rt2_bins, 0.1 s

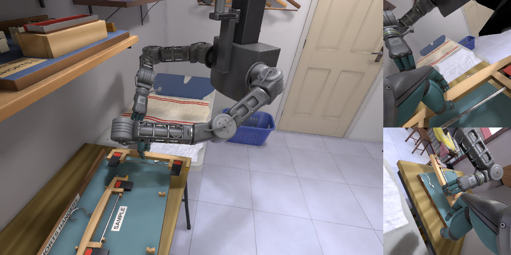R 554 -53 936, 35 -17 -92, 35 94 -4, 11, tips 15 29 124, 15 65 125, 7 44 74, -10 40 66. L 584 119 889, -4 1 -100, 66 75 -2, 23, tips 15 -27 124, 21 -65 125, 5 -64 125, -13 -63 122. Base. Camera 796 801 1500, -45 -69 -56, -85 52 4

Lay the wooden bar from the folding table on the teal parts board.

0 128 128 128 128 128 128 228 128 128 128 128 128 128 128 128 128 128 128 128 130 129 125 128 127 119 234 128 128 128 128 128 128 128 128 128 128 128 128 128 128 128
